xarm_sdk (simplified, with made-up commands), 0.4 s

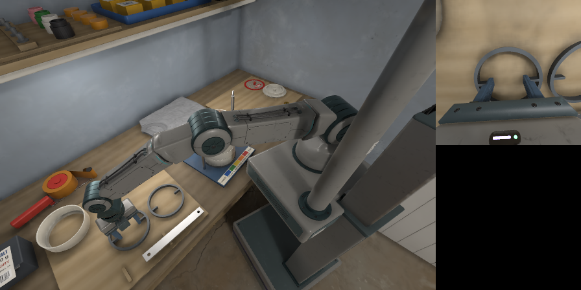R 207 680 25, -1 -1 -100, 29 -96 1, 63. Base. Camera -195 511 736, 62 -30 -73, -47 -88 -3
arm.set_servo_cartesian([206.9, 679.7, 24.6, 179.5, 0.7, 17.1])
arm.set_gripper_position(486)
base.move(0.0, 0.0, 0.0)

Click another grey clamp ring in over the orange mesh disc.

arm.set_servo_cartesian([208.6, 652.8, 86.8, 179.6, 0.5, 18.5])
arm.set_gripper_position(584)
base.move(0.0, 0.1, 0.0)
